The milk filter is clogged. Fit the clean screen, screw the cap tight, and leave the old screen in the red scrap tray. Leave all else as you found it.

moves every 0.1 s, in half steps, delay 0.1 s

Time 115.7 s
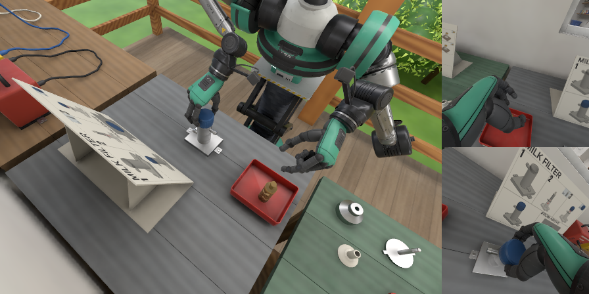C557 R500625359501600500411501455049t514515624i523579625m506578625r490543556l478542551e478546437 L549603313430571506509500600025t515481624i515426625m506456574r490460566l478461560e650625345

R502502500502610502500
R502502498503610504500
R500502498504610501500e544522429
R500500498504604499500t501507500i500497500m500497500
R500500498502588502500t500501500i500499500m500499500
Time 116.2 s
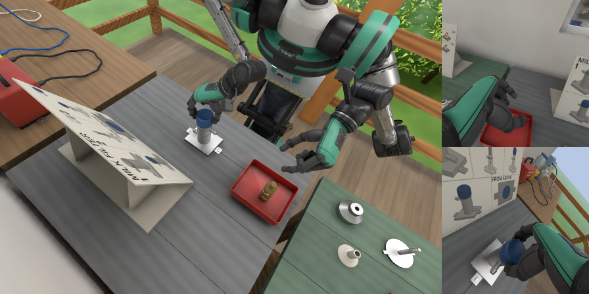C557 R500625359500600500415500552049t515515624i523579625m506578625r490543556l478542551e490549418 L549603313430571506509500600025t515481624i515426625m506456574r490460566l478461560e650625345

R500502500502562502500t500499500i500501500m500501500
R500502500502530500500t501499500i500501500m500501500
hold
R500498500500502500500
hold
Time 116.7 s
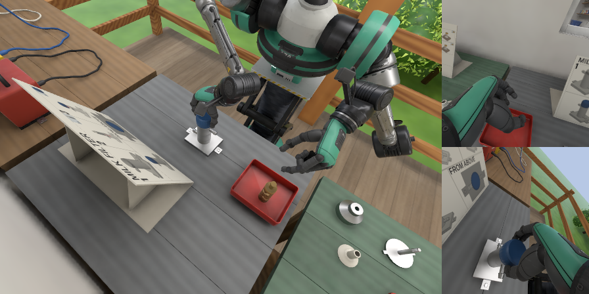C557 R500625358500600500433500574052t514513624i523580625m506580625r490543556l478542551e491552415 L549603313430571506509500600025t515481624i515426625m506456574r490460566l478461560e650625345

hold
Rt501496500i500505500m500504500
R500500500500498500500t501490500i500510500m500510500r500498503l501498502
R500500502500474500500i500508500r500499503l500499503
R500500502500446500500t500495500r500498506l501498505e494478521
R500498500498420498500r500500504l500499504
R500498500498400498500r500500502
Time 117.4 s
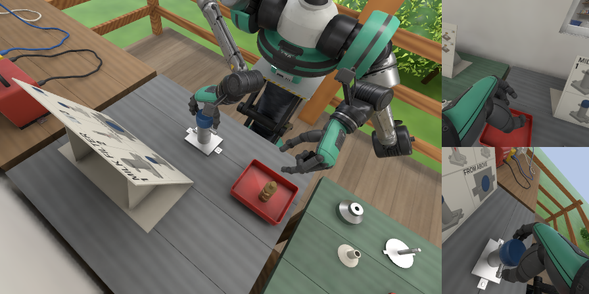C557 R500625358500600501420500560071t515504625i524589625m506589625r490541560l478540554e491550417 L549603313430571506509500600025t515481624i515426625m506456574r490460566l478461560e650625345

R500498502498392498500r500500502l500500502e465476561
R500500502498392500500r500500502
R500500502498392498500l500500502e454492580
R500500500498392498500r500500502
R500498500498392498500e448516593
